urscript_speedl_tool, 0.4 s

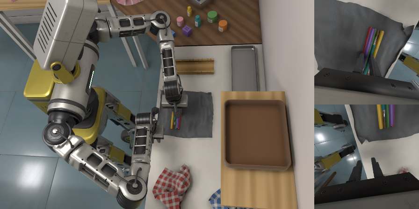R -217 1161 433, 0 100 0, 99 0 -11, 28. L -113 1186 578, 0 100 0, -99 0 10, 17. Base. Camera 1222, -15 88 46, 98 17 0

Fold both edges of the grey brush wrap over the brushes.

speedl(in_tool([0.066, -0.001, 0.004, 0.00, 0.00, 0.00]), a=5) # right
rq_move(190) # right
speedl(in_tool([-0.081, 0.068, -0.050, 0.00, 0.00, 0.00]), a=5) # left
rq_move(216) # left
set_base([0.000, 0.000, 0.000])
